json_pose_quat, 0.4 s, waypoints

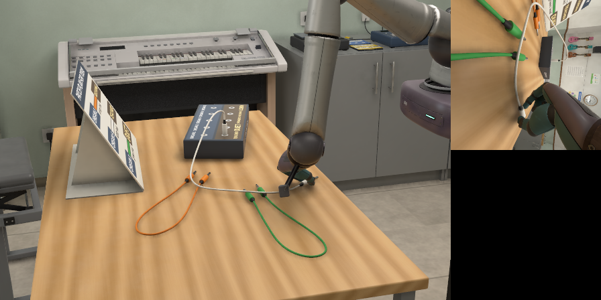R 387 -85 15, -62 -39 -68, 53 -85 0, 8, tips 15 31 124, 16 64 125, 6 44 74, -10 40 66, -21 39 59. Base. Camera 872 1288 615, -19 -92 -34, -98 21 -3
{"arm": {"position": [0.387, -0.085, 0.015], "rotation": [0.110, 0.881, 0.253, -0.384], "gripper": 0.008, "thumb": [0.015, 0.031, 0.124], "index": [0.016, 0.064, 0.125], "middle": [0.006, 0.044, 0.074], "ring": [-0.010, 0.040, 0.066], "little": [-0.021, 0.039, 0.059]}, "base": [0.000, 0.000, 0.000]}

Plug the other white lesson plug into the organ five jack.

{"arm": {"position": [0.387, -0.085, 0.011], "rotation": [0.112, 0.881, 0.259, -0.380], "gripper": 0.012, "thumb": [0.015, 0.028, 0.125], "index": [0.014, 0.066, 0.125], "middle": [0.006, 0.044, 0.075], "ring": [-0.010, 0.041, 0.066], "little": [-0.022, 0.039, 0.059]}}
